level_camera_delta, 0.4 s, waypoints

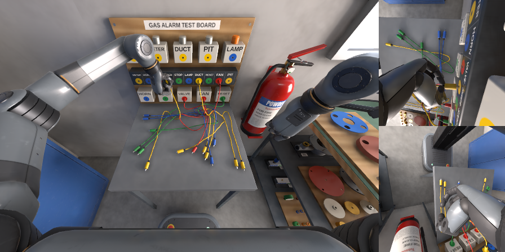R 307 326 279, 29 72 63, -63 64 -44, 7, tips 17 30 107, 25 63 109, 6 44 75, -13 40 67. L -90 347 538, 63 56 54, 35 -82 45, 0, tips 16 -36 108, 24 -51 109, 6 -44 69, -13 -41 61. Base. Head 0 50. Camera 1281, 0 76 65, 100 0 0

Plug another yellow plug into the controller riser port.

R500500501500500500501t500499500i500500500m500500499r500500500 L492494502504498500501t502495498i499507496m500500501r500501501 B500500500
